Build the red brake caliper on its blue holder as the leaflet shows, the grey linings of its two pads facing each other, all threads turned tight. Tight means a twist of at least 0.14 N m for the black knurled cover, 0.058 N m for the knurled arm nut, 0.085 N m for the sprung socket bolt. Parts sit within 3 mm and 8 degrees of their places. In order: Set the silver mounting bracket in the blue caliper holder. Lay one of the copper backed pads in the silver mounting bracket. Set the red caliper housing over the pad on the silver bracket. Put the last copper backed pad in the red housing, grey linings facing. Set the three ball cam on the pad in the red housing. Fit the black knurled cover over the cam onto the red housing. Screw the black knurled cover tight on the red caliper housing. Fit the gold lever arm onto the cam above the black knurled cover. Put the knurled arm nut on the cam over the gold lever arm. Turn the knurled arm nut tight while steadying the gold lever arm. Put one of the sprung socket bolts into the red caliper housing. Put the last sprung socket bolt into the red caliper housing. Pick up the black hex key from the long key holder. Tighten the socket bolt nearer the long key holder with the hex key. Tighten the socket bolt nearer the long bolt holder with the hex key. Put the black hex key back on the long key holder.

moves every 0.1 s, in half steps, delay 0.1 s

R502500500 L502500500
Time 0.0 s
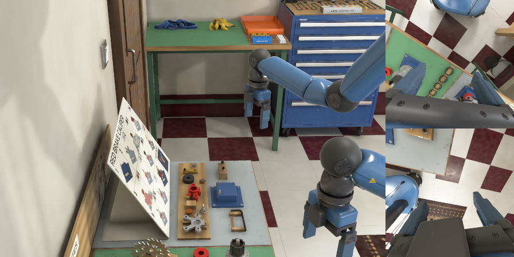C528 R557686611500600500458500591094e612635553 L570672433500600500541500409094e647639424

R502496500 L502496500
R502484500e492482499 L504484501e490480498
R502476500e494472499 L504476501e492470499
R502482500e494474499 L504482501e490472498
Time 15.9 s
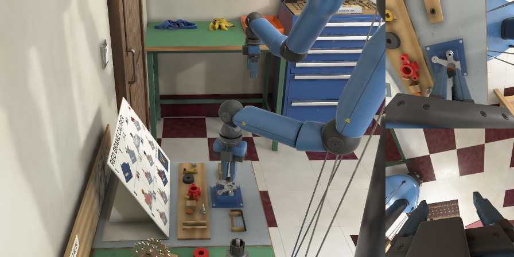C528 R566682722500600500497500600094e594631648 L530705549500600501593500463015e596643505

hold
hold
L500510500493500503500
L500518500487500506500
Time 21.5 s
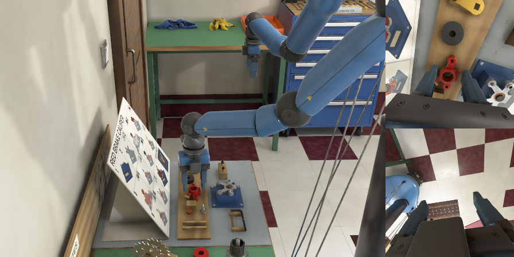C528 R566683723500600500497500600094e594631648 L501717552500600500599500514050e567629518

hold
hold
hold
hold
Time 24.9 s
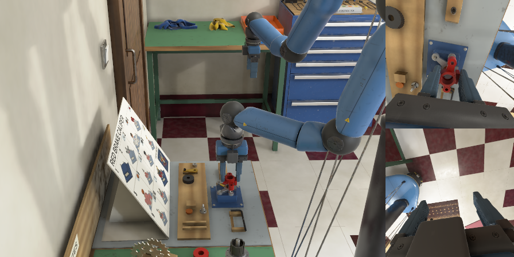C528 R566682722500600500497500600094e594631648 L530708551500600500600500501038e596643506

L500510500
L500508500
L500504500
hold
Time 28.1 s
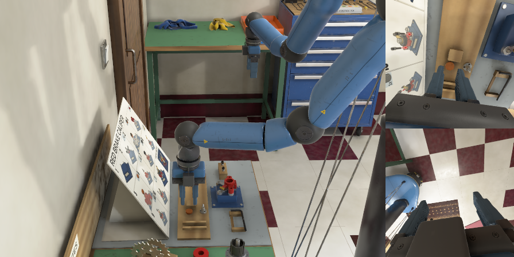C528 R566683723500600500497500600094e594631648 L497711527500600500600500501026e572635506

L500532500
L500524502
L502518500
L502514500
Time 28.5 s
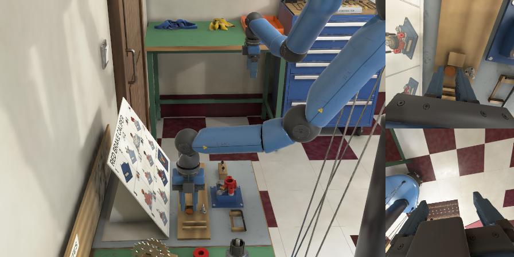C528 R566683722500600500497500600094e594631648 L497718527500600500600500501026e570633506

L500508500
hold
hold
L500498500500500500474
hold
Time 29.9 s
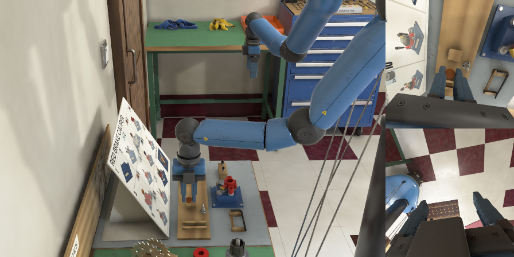C528 R566683722500600500497500600094e594631648 L498707527500600500600500501020e573635505

L558468542
L576488553
L584496557
L584498557
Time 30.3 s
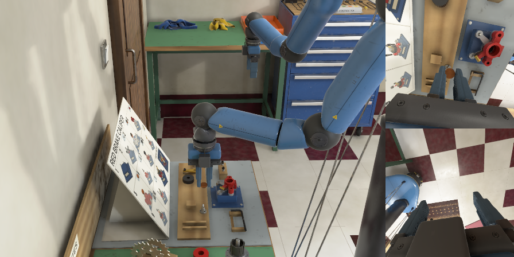C528 R566683722500600500497500600094e594631648 L511701537500600500600500501020e583639506

L580500556
L567500546
L551500535
L527500519
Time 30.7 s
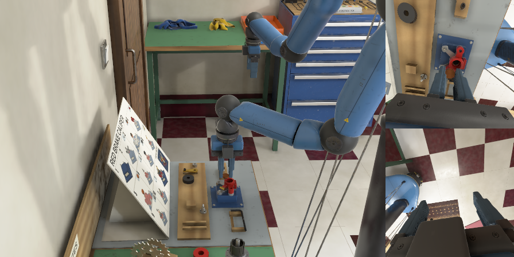C528 R566683723500600500497500600094e594631648 L528700548500600500600500501020e595643505

hold
L500500500
hold
L500502500
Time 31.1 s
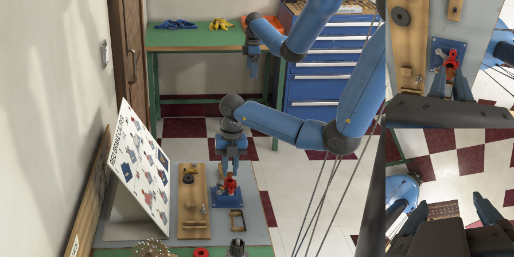C528 R566683722500600500497500600094e594631648 L530701549500600500600500501020e596643505

L500508500494500501500
L498516500486500500500
L498518498484502499500
L500516498486502502500
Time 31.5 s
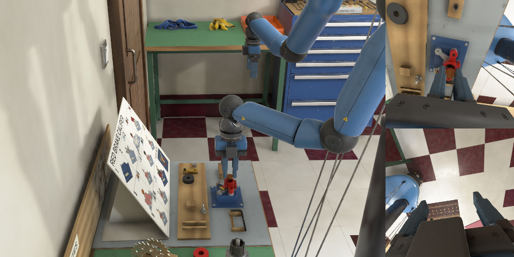C528 R566682722500600500497500600094e594631648 L530703549500600493600500501020e595642507

L500512500492500501500
L500508500
L500506498
hold
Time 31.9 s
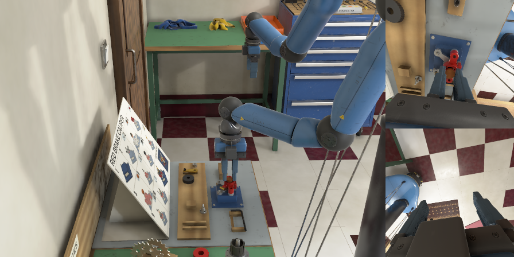C528 R566683723500600500497500600094e594631648 L529706549500599488600500500020e594642509

L500502502
hold
L501500504
hold
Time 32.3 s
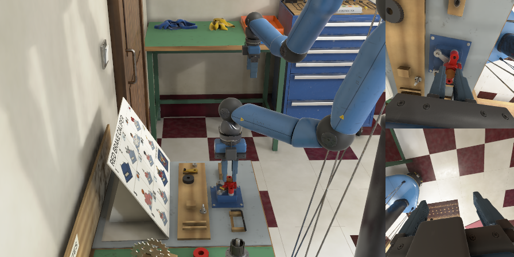C528 R566683722500600500497500600094e594631648 L529706549500599488600500500020e593642509

L500500500506500499500
L500502498514500500500
L500502498516500501500
L500500498514500500500
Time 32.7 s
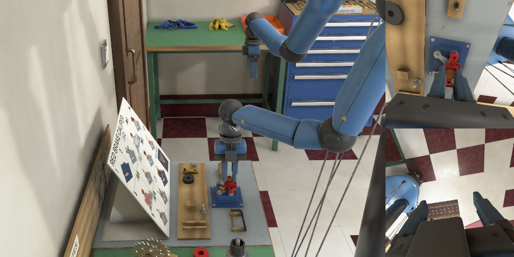C528 R566683723500600500497500600094e594631648 L530707549500600495600500500020e594642507

L500500498508500499500
hold
hold
L500500500500500500510
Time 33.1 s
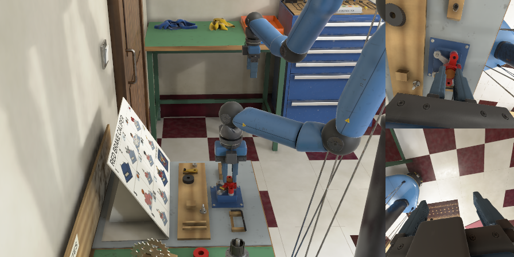C528 R566682722500600500497500600094e594631648 L530707549500600500600500500020e596643505

L500500500500500500508
hold
hold
hold
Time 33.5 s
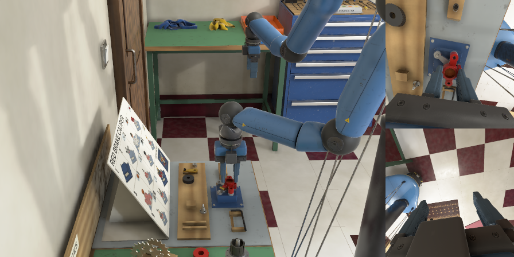C528 R566683722500600500497500600094e594631648 L529707549500600500600500500030e596643505

hold
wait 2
L485482483500506500500
L467468466500516500487
L448476449500524500500
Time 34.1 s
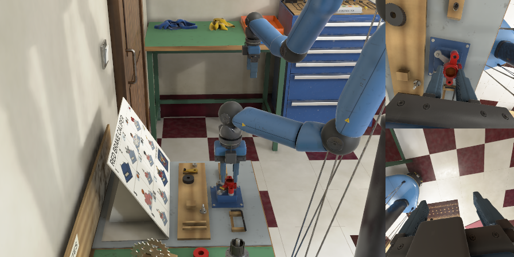C528 R566683723500600500497500600094e594631648 L528705548500600500600500498028e595643505

L436494436500530502500
L431502431500532502500
L434506434500530500500
L455520456500522500500
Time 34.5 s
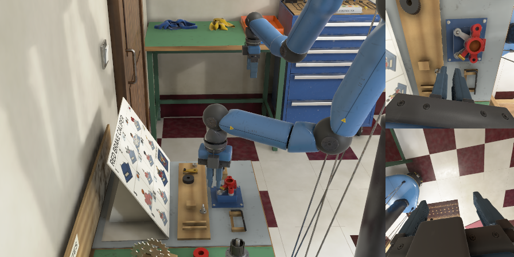C528 R566683722500600500497500600094e594631648 L515703535500600500597500477015e589641504

L475534478500512502500
L491524490
hold
hold
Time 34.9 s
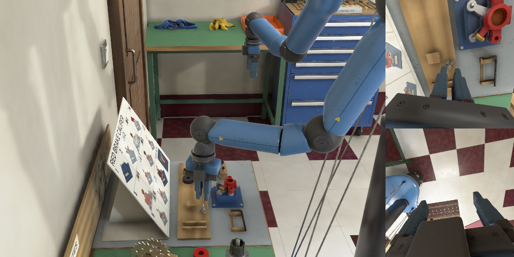C528 R566683722500600500497500600094e594631648 L508708528500600500594500467015e584640504

hold
L500500500
hold
L500510500
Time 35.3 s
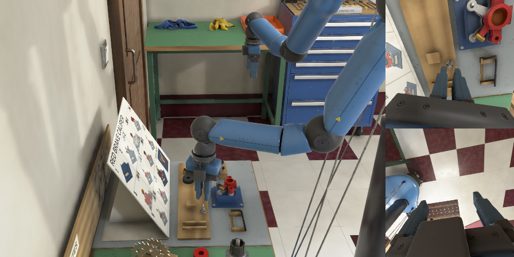C528 R566683722500600500497500600094e594631648 L508708528499600500594501467015e584640504

L500528500
L502538500
L502538500
L500532500
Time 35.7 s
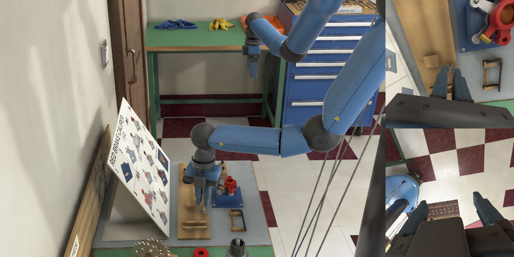C528 R566683723500600500497500600094e594631648 L508714528500600500594500467015e583639504

L500522500
L500512500
L500504500
hold
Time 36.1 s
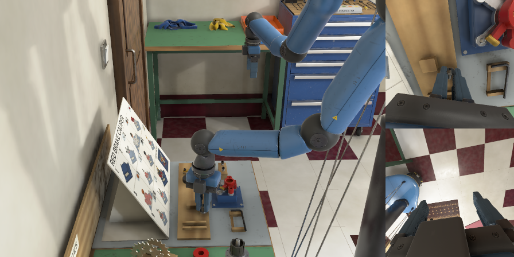C528 R566683722500600500497500600094e594631648 L508719528500600500594500467015e582639504

hold
L500500500500502500485
hold
hold
hold
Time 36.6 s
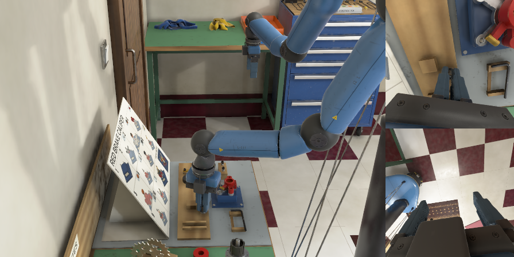C528 R566683722500600500497500600094e594631648 L508719528500600500594500466009e582639504

hold
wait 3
L500466500
L500434500
L504422503500498500500
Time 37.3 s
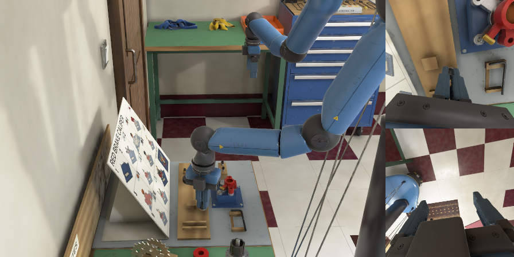C528 R566683722500600500497500600094e594631648 L508714528499600500594501466009e583639504

L513428508500496498500
L535448532500488498500
L557472556500478500500
L569490569500474500500
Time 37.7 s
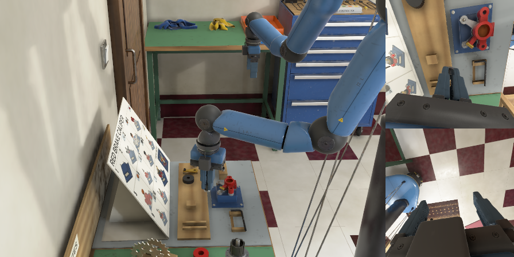C528 R566682722500600500497500600094e594631648 L513700533499600500596501473009e587641504

L571496569500474498500
L563498559500478498500
L547498545500482500500
L524500524502490500500
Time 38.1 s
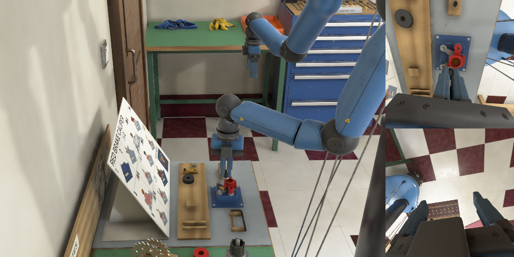C528 R566683723500600500497500600094e594631648 L528699547499600500600501491009e595643505

L507500507
L500500500
hold
L500500500498500500500
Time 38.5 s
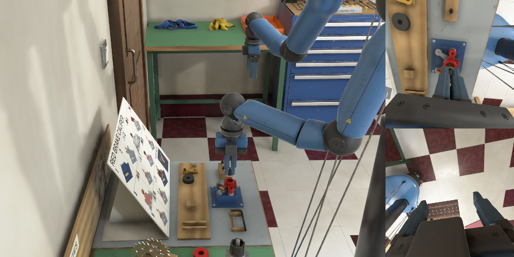C528 R566683722500600500497500600094e594631648 L530699549499600501600501494009e597643505

L500508500492500501500
L500514500486500502500
L500516500484500501500
L500514500486500500500
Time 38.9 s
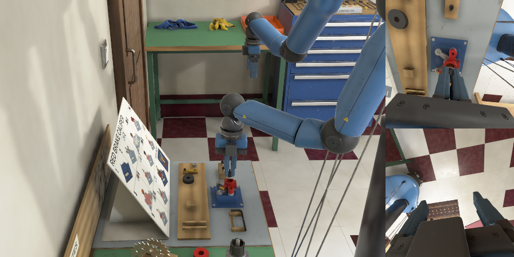C528 R566683722500600500497500600094e594631648 L530702549499600493600501494009e596643506

L500510500492500501500
L500508498
L500506498
hold
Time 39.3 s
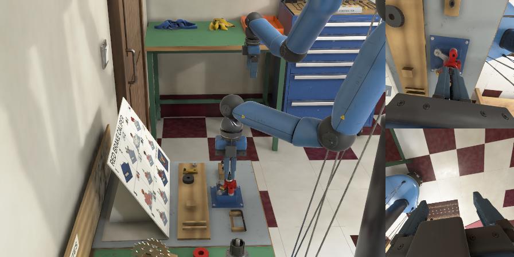C528 R566683723500600500497500600094e594631648 L529704549499599488600501494009e594642508

L500502502
hold
L502500502
L502500502502500500500
